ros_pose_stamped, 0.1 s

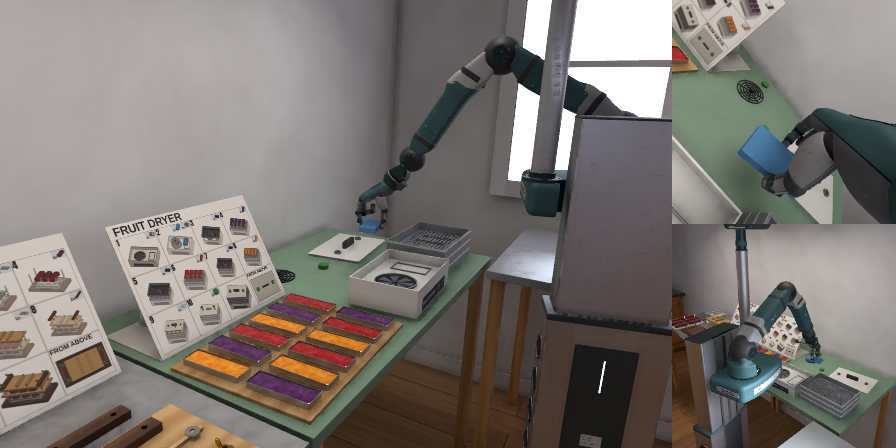R 130 618 161, 5 1 -100, 6 100 1, 30, tips 15 14 124, 15 73 125, 6 44 63. Base. Camera -1304 324 548, 93 26 -26, 28 -96 2
pose: {position: {x: 0.1296, y: 0.6181, z: 0.1606}, orientation: {x: 0.032, y: 0.999, z: 0.003, w: 0.026}}
gripper: {position: 0.0297}
thumb: {thumb_x: 0.0150, thumb_y: 0.0142, thumb_z: 0.1242}
index: {index_x: 0.0155, index_y: 0.0733, index_z: 0.1252}
middle: {middle_x: 0.0064, middle_y: 0.0444, middle_z: 0.0630}
base: {forward: 0.0000, left: 0.0000, turn_left: 0.000}

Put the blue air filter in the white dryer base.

pose: {position: {x: 0.1644, y: 0.5691, z: 0.1601}, orientation: {x: 0.067, y: 0.997, z: -0.002, w: 0.028}}
gripper: {position: 0.0148}
thumb: {thumb_x: 0.0162, thumb_y: 0.0340, thumb_z: 0.1212}
index: {index_x: 0.0172, index_y: 0.0545, index_z: 0.1211}
middle: {middle_x: 0.0064, middle_y: 0.0445, middle_z: 0.0629}
base: {forward: 0.0002, left: 0.0000, turn_left: 0.000}
